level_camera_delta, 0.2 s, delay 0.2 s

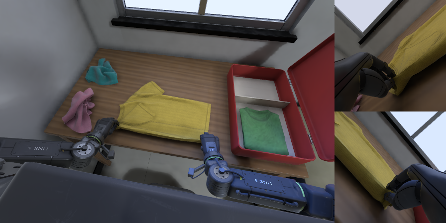R 148 585 218, 7 91 42, -2 -41 91, 0, tips 13 41 102, 18 49 106, 4 46 105, -11 41 102, -24 42 92. L -228 585 284, 7 91 41, -16 42 -89, 0, tips 14 -46 99, 21 -50 106, 4 -46 104, -10 -42 102, -23 -44 92. Base. Head 10 58. Camera 611, 0 85 53, 100 0 0

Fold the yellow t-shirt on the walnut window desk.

R500502498500500500500t505529480i499475488m501489494r500500500l500500500 L499501498500500500501t504478484i495522490m500508496r500499500l500499500 B500500500 E499500
